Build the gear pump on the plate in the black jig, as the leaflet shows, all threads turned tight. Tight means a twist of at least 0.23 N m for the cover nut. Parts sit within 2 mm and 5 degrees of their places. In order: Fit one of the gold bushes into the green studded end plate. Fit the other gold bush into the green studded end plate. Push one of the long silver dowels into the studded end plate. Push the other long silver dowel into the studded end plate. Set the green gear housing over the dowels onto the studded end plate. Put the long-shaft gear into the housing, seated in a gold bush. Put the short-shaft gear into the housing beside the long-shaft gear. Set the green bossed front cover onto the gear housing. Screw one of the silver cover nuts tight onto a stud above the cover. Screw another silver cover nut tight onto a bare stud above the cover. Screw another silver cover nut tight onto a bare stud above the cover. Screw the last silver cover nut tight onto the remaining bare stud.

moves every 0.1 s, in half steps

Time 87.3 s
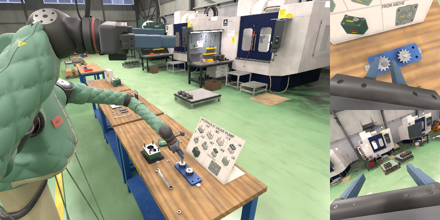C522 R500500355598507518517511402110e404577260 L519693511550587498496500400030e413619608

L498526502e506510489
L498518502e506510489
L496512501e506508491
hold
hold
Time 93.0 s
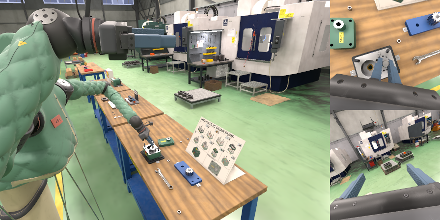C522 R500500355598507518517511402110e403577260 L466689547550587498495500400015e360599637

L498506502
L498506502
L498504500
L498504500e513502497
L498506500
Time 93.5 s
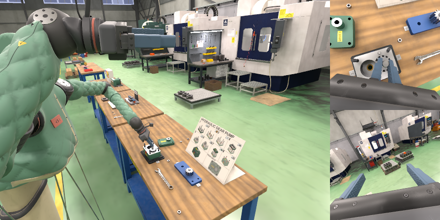C522 R500500355598507518517511402110e403577260 L466692547550587498496501400015e361600637

L498508502
L496506501
L496504499
L498502500
hold
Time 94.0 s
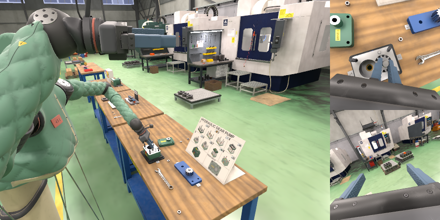C522 R500500355598507518517511402110e403577260 L466694547550587498495500400015e362601637

hold
L498498500500500500510
L498498500500500500509
hold
L498498502
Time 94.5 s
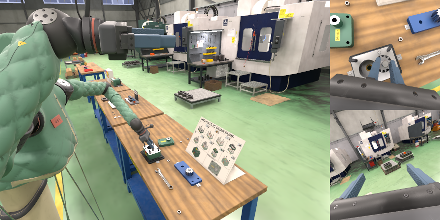C522 R500500355598507518517511402110e403577260 L466694547550587498495500400024e362601636

L498492502
L498480502
L498464502
L496450501
L501448496
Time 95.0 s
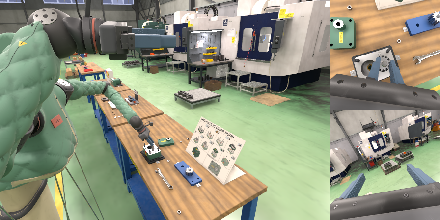C522 R500500355598507518517511402110e404577260 L466688547550587498495500400024e360598637

L510458490500502500500
L528468475500506500500
L546478456500508500500e563518482
L566484438500510500500e590526472
L583488423500512500500e606534463
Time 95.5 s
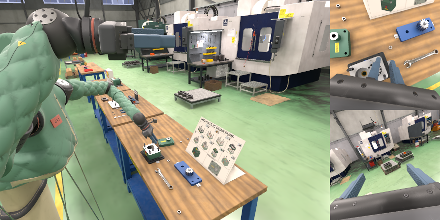C522 R500500355598507518517511402110e404578260 L476681538550587495490500400024e371600635

L586490420500514500500e610534453
L589492416500514498500e611534447
L588494418498514498500e608530443
L586498418498514500500e607526438
L591496417500516500500
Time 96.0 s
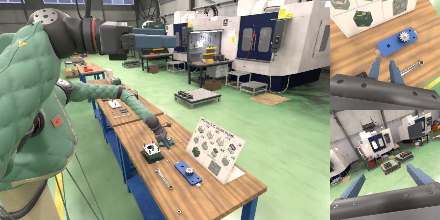C522 R500500355598507518517511402110e403577260 L500680517549587489478500402024e398607622

L591500417500516500500
L586504420500514498500
L581508423498514498500e587518426
L571510433498512498500e578512430
L560510447500510498500
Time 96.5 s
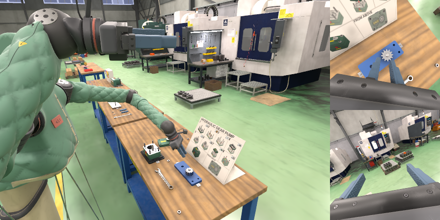C522 R500500355598507518517511402110e403577260 L523682497547587483465500406024e421612605

L538518463500506500500
L520526482
L505540495
L500554500
L498554502
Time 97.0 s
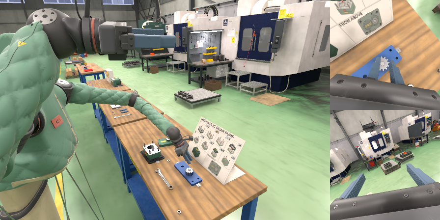C522 R500500355598507518517511402110e404577260 L529691491546587481463500407024e426617598

L498538502
L498520502
hold
hold
L496496501
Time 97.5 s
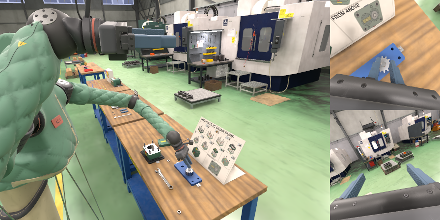C522 R500500355598507518517511402110e403577260 L530697491546587482463500407024e426620597

hold
hold
hold
L497498504
hold
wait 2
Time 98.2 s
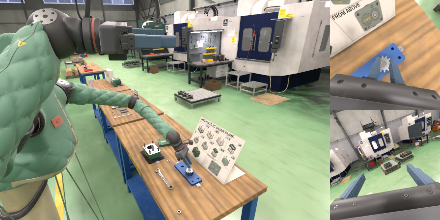C522 R500500355598507518517511402110e403577260 L529697492546587481463500407024e425620597

L496506501500502500506
L496514501e508504489
L496522501e509508488
L498524502e507512485
L498524502
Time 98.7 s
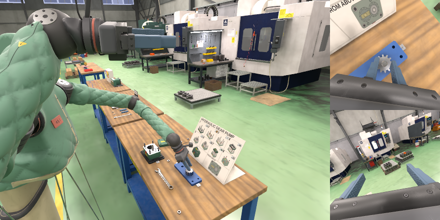C522 R500500355598507518517511402110e404577260 L529702492546587481462500407030e426621597

L498518502
L498510502
hold
hold
hold
L498496502500500500470
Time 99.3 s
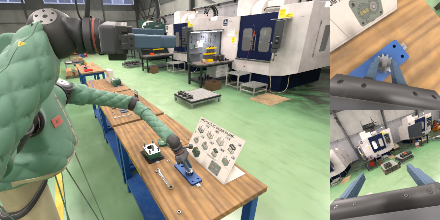C522 R500500355598507518517511402110e403577260 L529705492546587481462500407030e425623596

hold
hold
hold
L498492502
L498482502
L500460502
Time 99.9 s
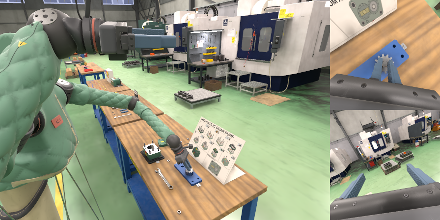C522 R500500355598507518517511402110e403577260 L529704492546587481462500408015e425623596

L498436502
L496414501e512464509
L496400501e514456511
L495400505e512454513
L490418510e503466513
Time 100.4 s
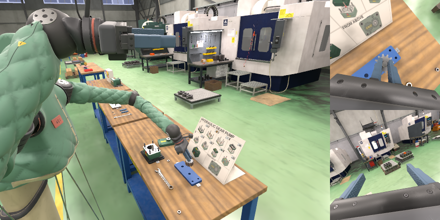C522 R500500355598507518517511402110e403577260 L529683492546587481462500407015e426613601

L472438527498496500500e487474524
L449450551498494498500e462476545
L427462575500492498500e438478561
L412468588500492500500e423478568
L405478593500490500500e414476568
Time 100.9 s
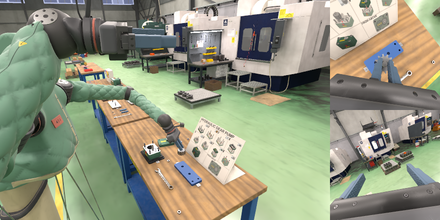C522 R500500355598507518518511402110e403577260 L515671505548586484467500406015e412606614

L405484595500490500500
L407490593500490500500
L407494595500490500500
L405498595500490500500e390468557
L405496595500490500500e389462551
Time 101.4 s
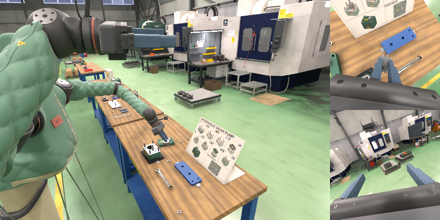C522 R500500355598507518517511402110e403577260 L490669529549586488476500403015e384599631

L403500596500490502500e384460546
L405506595500490502500e386460538
L412510588500490500500e394460529
Re519512508 L418516581500492500500e401462523
L436518562500494500500e426474513
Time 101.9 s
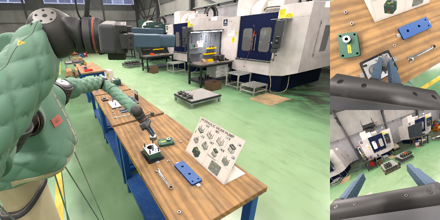C522 R500499355598507518517511402110e403577260 L467672551549587492484500401015e353587640

L456526544500496500500e456484507
L477540524
L490558508
L494566501
L498558500
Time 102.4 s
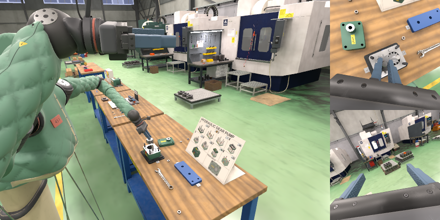C522 R500500355598507518517511402110e404578260 L461685558549587493486500401015e348588641

L496544499
L496528501
L496512499
hold
hold
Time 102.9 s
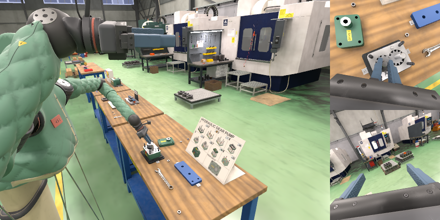C522 R500500355598507518517511402110e404578260 L461692558549587493486500401015e350591640

hold
hold
hold
L498496500
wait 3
L496498497
L496500497
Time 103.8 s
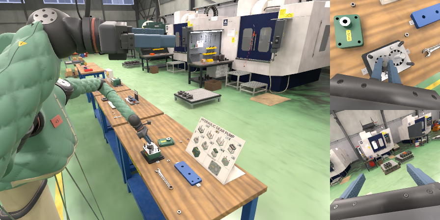C522 R500500355598507518517511402110e404578260 L461693557549587493486500401015e350592640

L496504497
L498506500
L498506502
L498506502
L496506499
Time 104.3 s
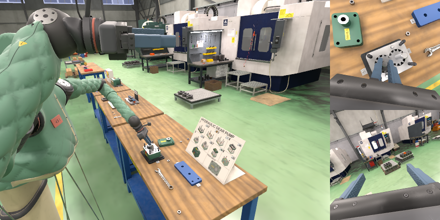C522 R500500355598507518517511402110e404578260 L461695557549587493486500401015e351593640

L498506500
L498504500
L498504500
L496506499
L496508499
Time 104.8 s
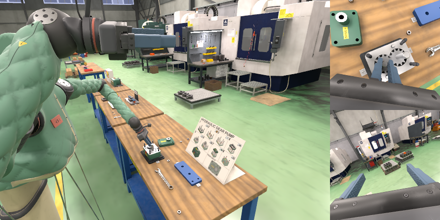C522 R500500355598507518517511402110e404578260 L461698557549587493486500401015e351594639

L496506499
L498506500
L498506500
L498506500
L498504500e515502497
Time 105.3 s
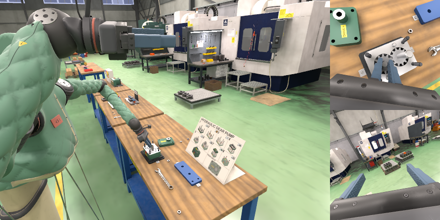C522 R500500355598507518517511402110e404578260 L461701557549587493486500401015e352596639

hold
hold
hold
L498498500500500500510
L498498500500500500507
hold
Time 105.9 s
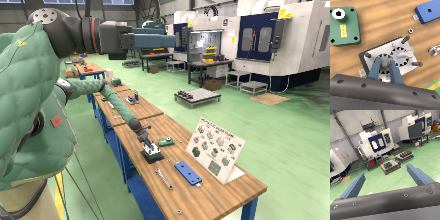C522 R500500355598507518517511402110e404578260 L461701557549587493486500401022e353595639

hold
L498492502
L498484502
L498468502
L498450500
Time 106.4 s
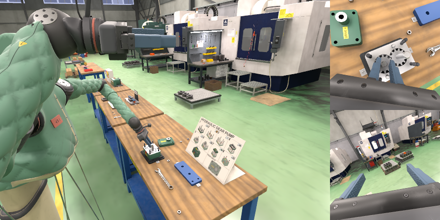C522 R500500355598507518517511402110e404578260 L461697557549587493486500401022e352594639

L496438499
L496434499
L498444502
L498462500
L500480500
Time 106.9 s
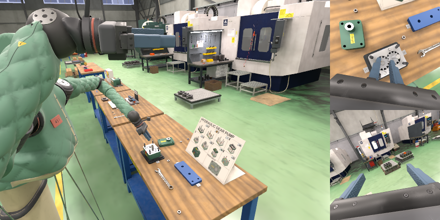C522 R500500355598507518517511402110e404578260 L461684557549587493486500401022e348588641

L500490500
hold
hold
hold
hold
L502492509500496500540
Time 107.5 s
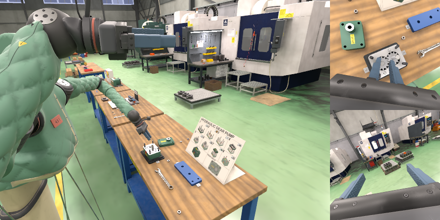C522 R500500355598507518517511402110e404578260 L461683557549587493486500401022e348588641

L514488519500494500540
L533488539500488500540
L549492557500484500540
L568500577500478498540e529502496
L576508587500474498525
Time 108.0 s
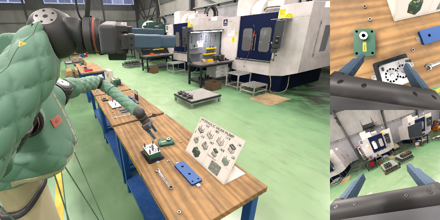C522 R500500355598507518517511402110e404578260 L473682571550587500500500400110e350587641

L581518592500472500500
L576532589500472500500
L569548582500474498500
L556562567500480498500
L534570542500488500500
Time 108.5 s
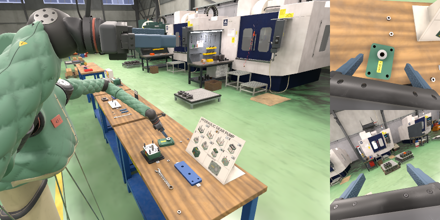C522 R500500355598507518517511402110e404578260 L491694592549587510521499402110e359593638

L514566519502494500500e538534485
L501550504e527524489
L498528500e518514493
L496512499
hold
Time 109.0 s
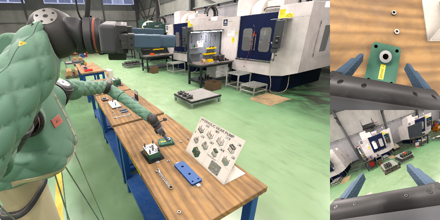C522 R500500355598507518517511402110e404578260 L492704594549587512523500403110e364598637

hold
hold
L498506500
L498516500
L498524500
L498528500
